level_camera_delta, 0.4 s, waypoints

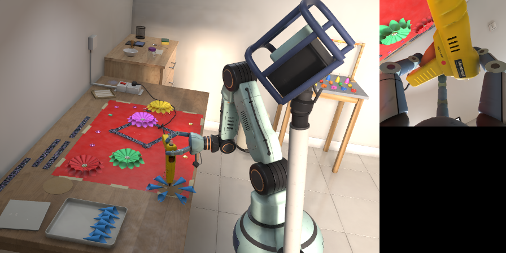R 9 796 1375, -99 11 -10, -5 -88 -47, 71, tips 0 -51 146, 60 30 147, -11 6 144. Base. Camera 1722, 6 45 89, 99 -13 0

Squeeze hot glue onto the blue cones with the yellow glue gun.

R503500493500500500487t500511499i495498501m501495498
